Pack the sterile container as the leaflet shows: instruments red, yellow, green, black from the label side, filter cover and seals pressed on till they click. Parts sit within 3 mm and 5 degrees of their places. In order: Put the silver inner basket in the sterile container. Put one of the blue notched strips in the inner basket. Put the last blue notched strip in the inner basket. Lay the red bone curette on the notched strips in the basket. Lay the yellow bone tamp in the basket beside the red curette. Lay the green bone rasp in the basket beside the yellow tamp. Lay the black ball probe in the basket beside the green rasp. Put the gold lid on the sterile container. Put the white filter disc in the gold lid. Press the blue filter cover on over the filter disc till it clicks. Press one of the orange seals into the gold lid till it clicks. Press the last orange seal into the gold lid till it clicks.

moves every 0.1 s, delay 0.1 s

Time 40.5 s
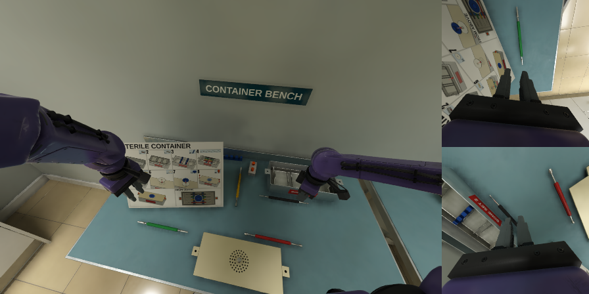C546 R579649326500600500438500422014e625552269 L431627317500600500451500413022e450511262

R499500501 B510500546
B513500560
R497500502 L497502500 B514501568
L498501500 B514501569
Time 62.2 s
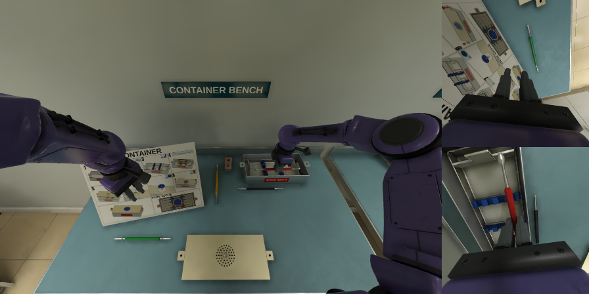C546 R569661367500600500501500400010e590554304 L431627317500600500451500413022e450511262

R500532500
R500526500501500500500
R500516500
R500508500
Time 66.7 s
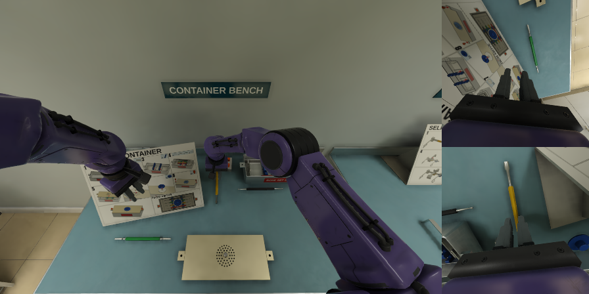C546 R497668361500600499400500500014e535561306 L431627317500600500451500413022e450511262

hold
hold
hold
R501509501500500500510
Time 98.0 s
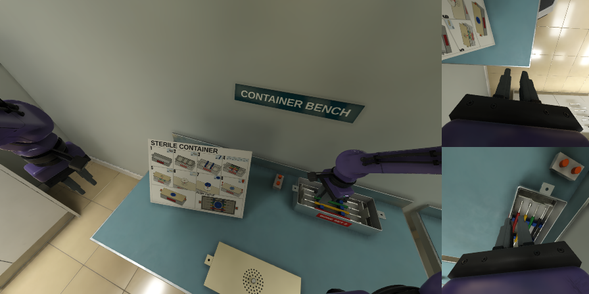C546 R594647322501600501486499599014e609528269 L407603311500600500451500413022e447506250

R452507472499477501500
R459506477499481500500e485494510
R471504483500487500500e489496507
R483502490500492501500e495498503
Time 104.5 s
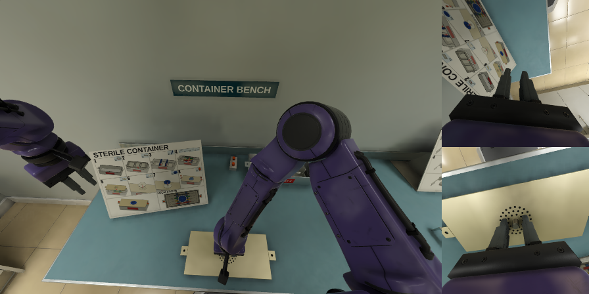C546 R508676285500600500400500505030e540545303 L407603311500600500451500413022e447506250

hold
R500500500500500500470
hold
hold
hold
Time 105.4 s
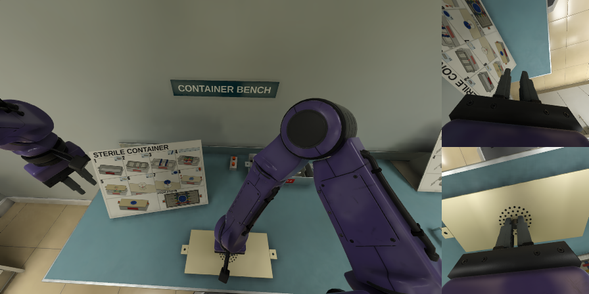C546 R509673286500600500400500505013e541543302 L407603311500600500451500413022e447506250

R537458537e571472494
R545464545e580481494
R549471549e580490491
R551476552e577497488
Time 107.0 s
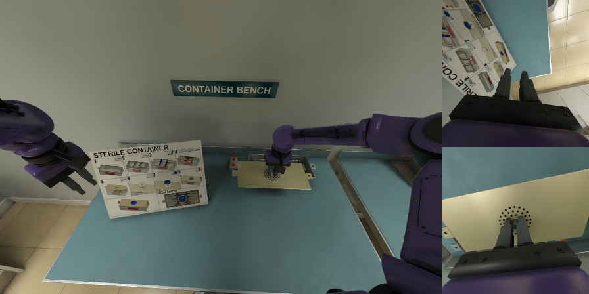C546 R559650357500600499400500504013e597548298 L407603311500600500451500413022e447506250

R522509565
R517514552
R511515536
hold
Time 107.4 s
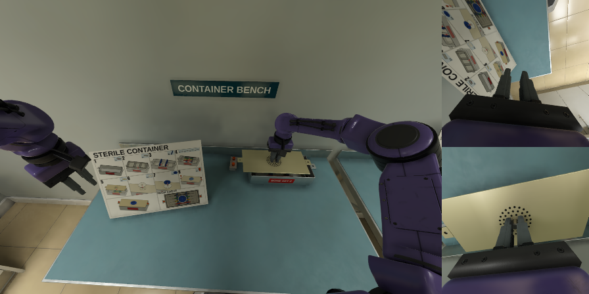C546 R566653377500600499400500505013e591559305 L407603311500600500451500413022e447506250

hold
hold
hold
hold
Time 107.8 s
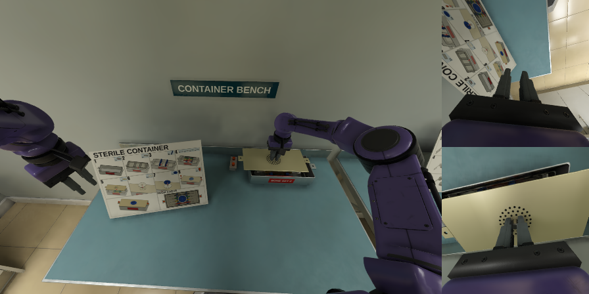C546 R567655380500600500400500505013e588564307 L407603311500600500451500413022e447506250

hold
hold
R510500496501499500500
R519500492502499501500
R525502489
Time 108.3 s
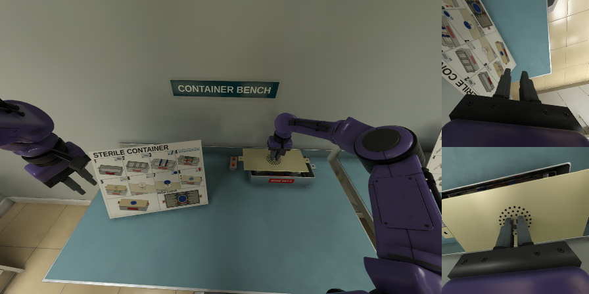C546 R568655380500600501400500504013e588563307 L407603311500600500451500413022e447506250

R524503489502499502500
R517502492
R510501495
hold
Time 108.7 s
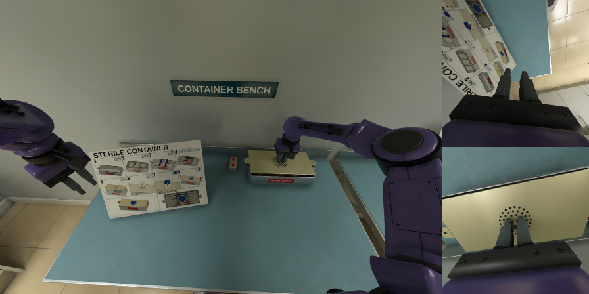C546 R574656377498600503400498503013e594562304 L407603311500600500451500413022e447506250

hold
hold
hold
R500501499501501500500
R501504499
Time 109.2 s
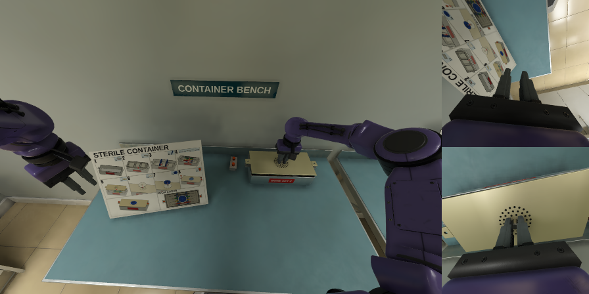C546 R575656376498600503400498503013e596562304 L407603311500600500451500413022e447506250

R501506498
R501507498
R501508499498500499500
R500509500496500498500
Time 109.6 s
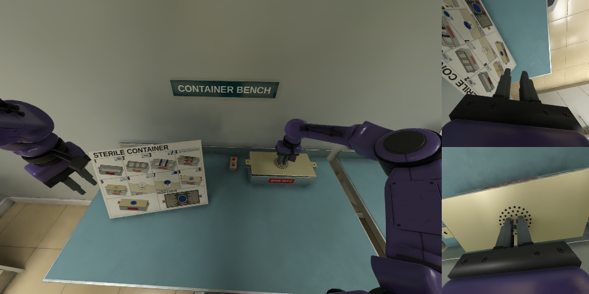C546 R576658376498600504400498504013e596562304 L407603311500600500451500413022e447506250

hold
hold
hold
hold
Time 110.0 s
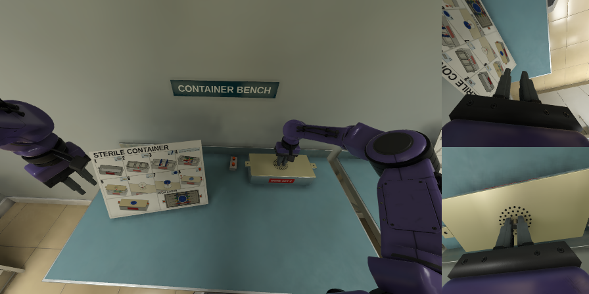C546 R576661376500600500400500504013e594564305 L407603311500600500451500413022e447506250

hold
R500501500500500500531
hold
hold
hold
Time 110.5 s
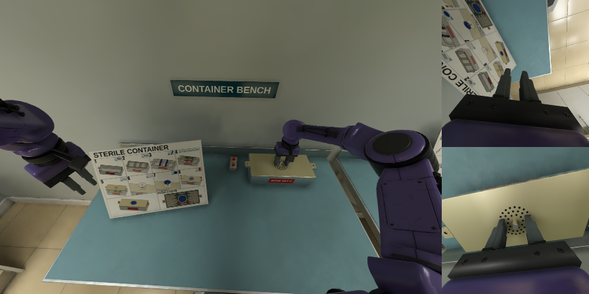C546 R576661376500600500400500504044e593565305 L407603311500600500451500413022e447506250

R499493496
R497481490e510486493
R494472477e518474485
R490470460e525465476
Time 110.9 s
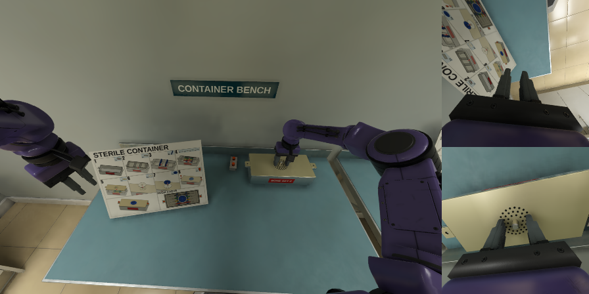C546 R575659375500600500400500504044e594563304 L407603311500600500451500413022e447506250

R487475445e528463470
R485482436e528466468
R485489437e523472470
R486494445e517479476
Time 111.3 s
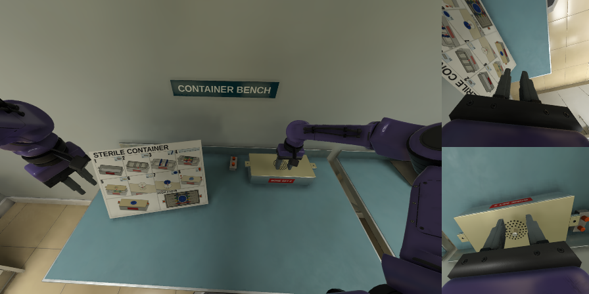C546 R572651362500600501400500504044e602552296 L407603311500600500451500413022e447506250

R490498459e512487483
R494500476
hold
R499501496
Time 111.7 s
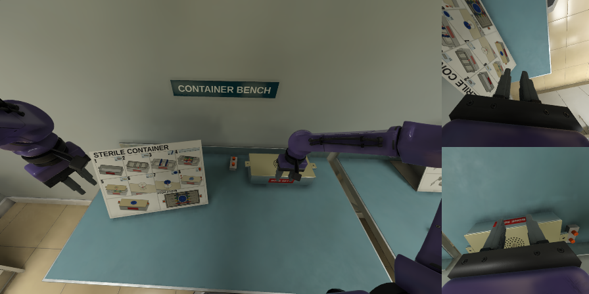C546 R568649347500600501400500504044e607546290 L407603311500600500451500413022e447506250

hold
hold
hold
B501500496
B506500485
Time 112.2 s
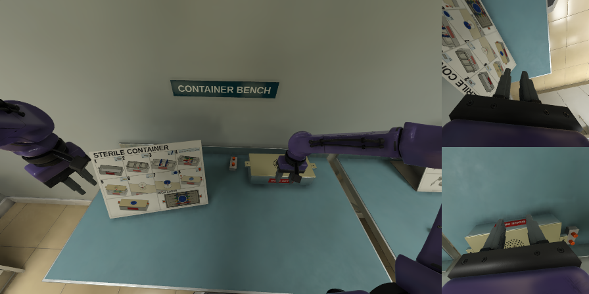C546 R568650346500600500400500504044e607546290 L407603311500600500451500413022e447506250

B512500469
R501501501 L501500503 B518499450
R502502502 L502501504 B523498434
R503501501 L503500503 B526498424
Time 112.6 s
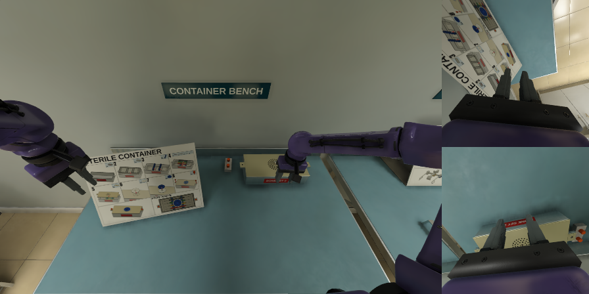C546 R568649346500600500400500504044e608546290 L407603311500600500451501413022e448506251

R503500500 B528498419
L502499500 B528497418
B527497422
B523497432
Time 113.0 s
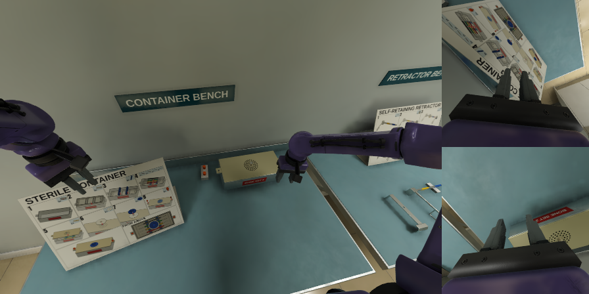C546 R568649346500600500400500504044e608546289 L407603311500600500451500413022e447506250

L500500499 B519498446
L499500498 B514498462
R498499499 B507499481
L497500497
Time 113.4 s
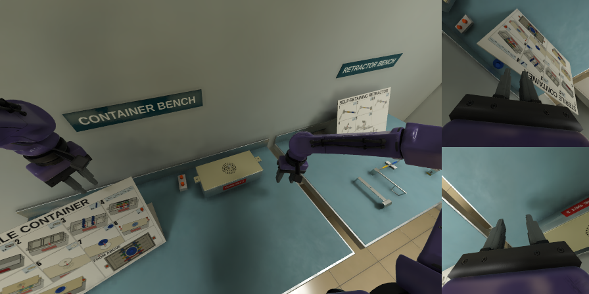C546 R568650345500600500400500504044e607546288 L407603311500600500451500413022e447506250

R497499499
hold
hold
L501500501
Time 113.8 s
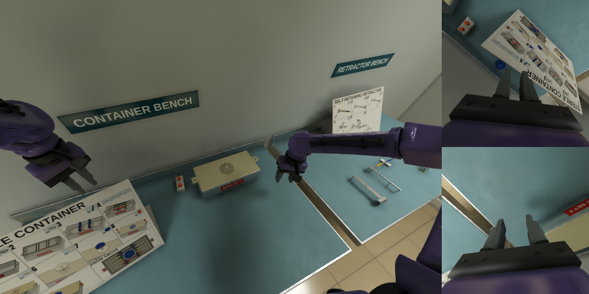C546 R568649346500600500400500504044e608546290 L407603311500600500451500413022e447506251

hold
hold
hold
hold
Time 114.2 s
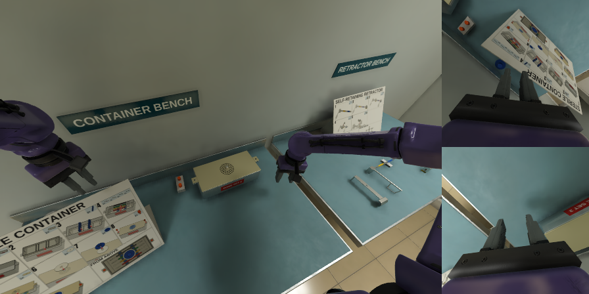C546 R568650346500600500400500504044e607546289 L407603311500600500451500413022e447506250

hold
hold
L486501501500500500540 B500500500
L470502500500501500540
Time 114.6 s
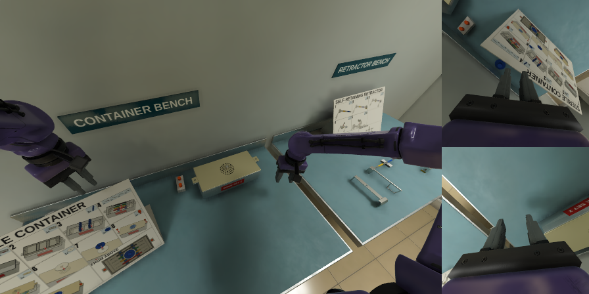C546 R568650346500600500400500504044e607546289 L407603311500600500451500413022e447506250

L450505501500502500540
L437510501500503500532
L431516502500504501500
L429522502500506501500
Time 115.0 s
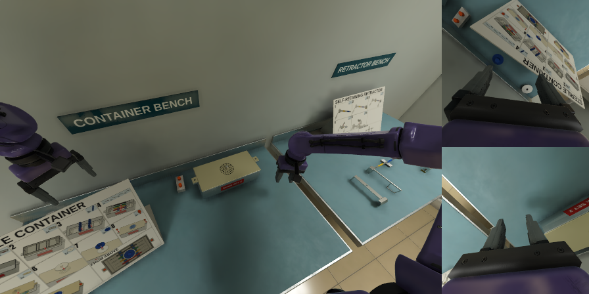C546 R568650346500600500400500504044e607546290 L395604311501600500449500414094e439507254

L431527501501508501500
L433532501501509501500
L435538501501511502500
L437542501501512502500
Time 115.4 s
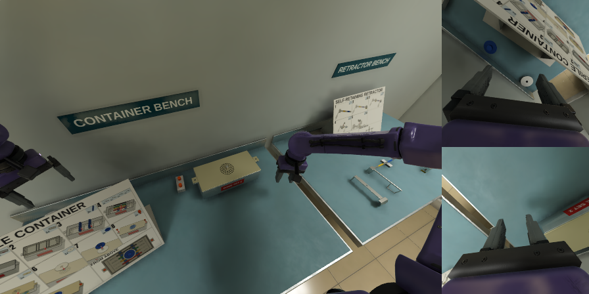C546 R568650346500600500400500504044e607546289 L373612312501600500443501418094e422512260

L441547501501514502500
L444550502501515502500
L448554501501516502500
L450556501501516502500
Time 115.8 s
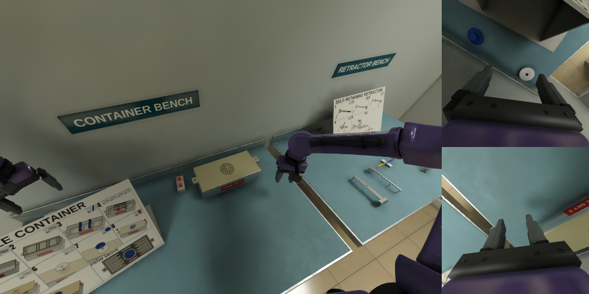C546 R568650346500600500400500504044e607546289 L355626312500600501432500427094e406522266

L453558501502517502500
L455560502502518502500
L458561502502518501500
L460559502502517501500
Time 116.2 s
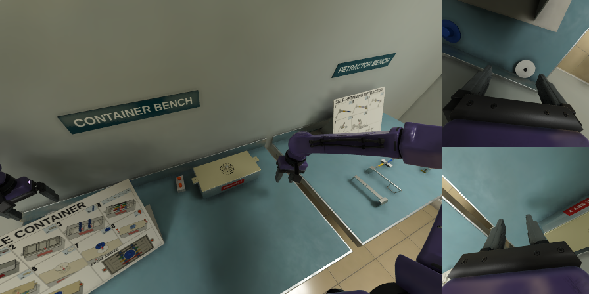C546 R568650346500600500400500504044e607546289 L339644313499600502420500440094e391538269

L465551501502515501500
L471541501502512502500
L482526500502508502500
L491513501
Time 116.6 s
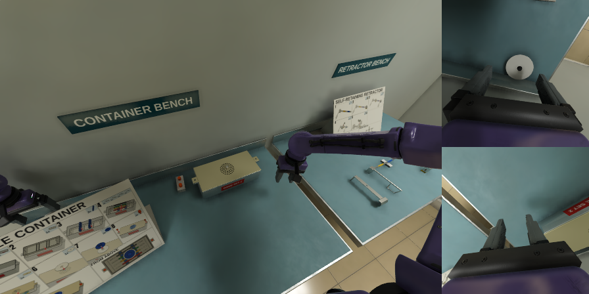C546 R568650346500600500400500504044e608546289 L328661313499600503411500455094e382556270

hold
hold
hold
hold
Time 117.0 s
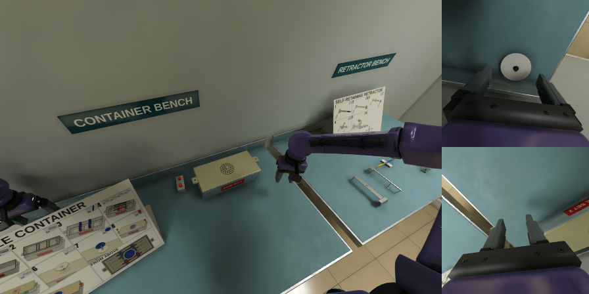C546 R568650346500600500400500504044e607546290 L325664313498600504409500458094e381560269

L498509501
L497518502500500499500
L497525502
L498527502
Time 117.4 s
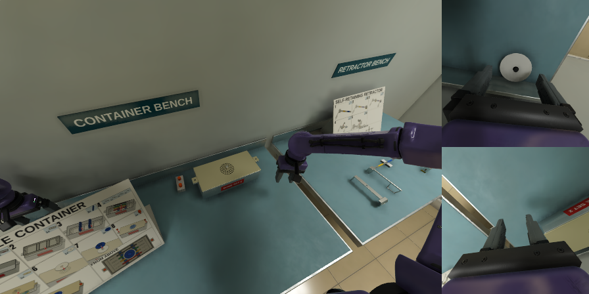C546 R568650346500600500400500504044e607546290 L325667314498600505409500458094e380562270

L499523501
L499519500
L500512500
hold
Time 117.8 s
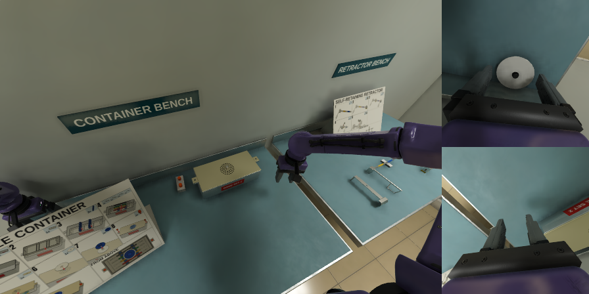C546 R568650346500600500400500504044e607546289 L325675314499600504409501458094e380570271

hold
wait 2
L500499500500500500497
hold
hold
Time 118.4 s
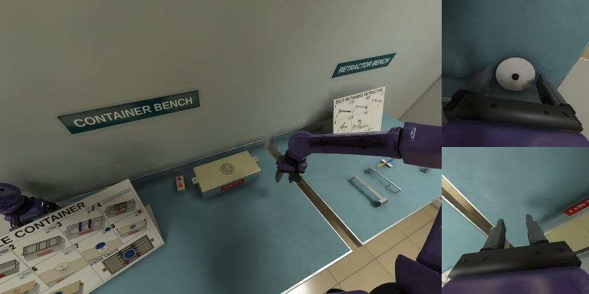C546 R568650346500600500400500504044e607546290 L325676314498600505409501458094e380571271

L500500500500500500497
hold
L500500500500500500497
hold
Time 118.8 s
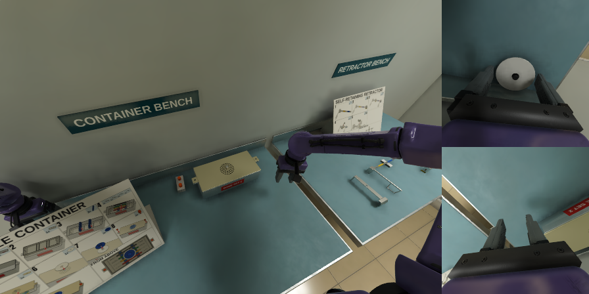C546 R568650346500600500400500504044e607546290 L325676314499600505409501458088e380571271

L500500500500500500497
hold
L500500500500500500497
hold
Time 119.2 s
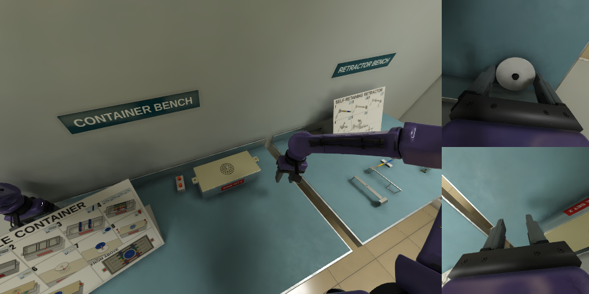C546 R568650346500600500400500504044e607546290 L325676314499600504409501458082e380572271

L500500500500500500497
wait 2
L500497500
L501485500
L504469500
L513453501500499500500
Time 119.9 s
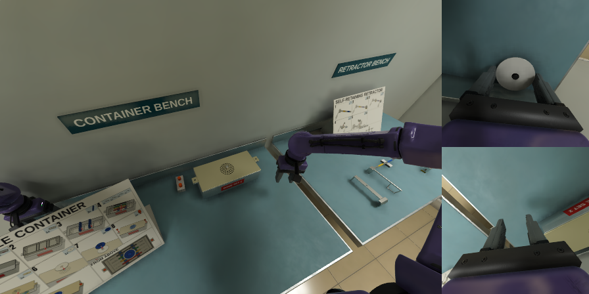C546 R568650346500600500400500504044e607546289 L325675314499600505409501458079e380571271

L523442502500497500500
L534438503499496500500
L541438503499495500500
L547440502498494499500
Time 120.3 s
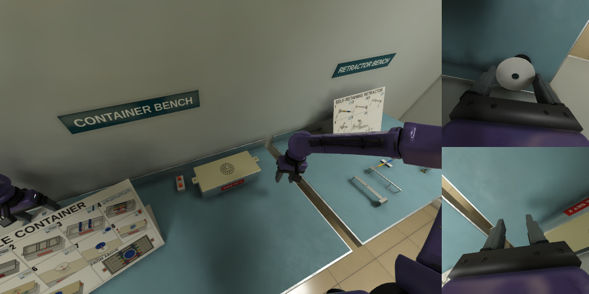C546 R568650346500600500400500504044e607546290 L330659315498600505410501456079e383554270

L550443502498493499500
L553445502498493499500
L555447503498493499500
L556448504498493499500
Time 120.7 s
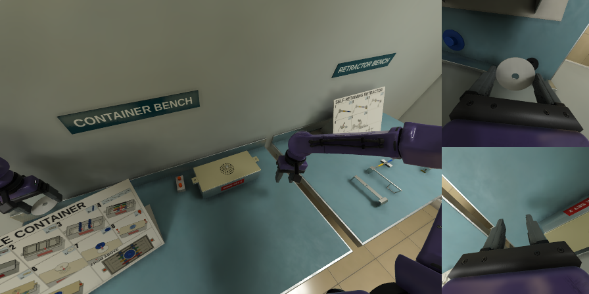C546 R568650346500600500400500504044e607546290 L345641316498600504413500450079e393534268

L557448504498493499500
L557449504498493499500
L557449504498493499500
L557449504498493498500
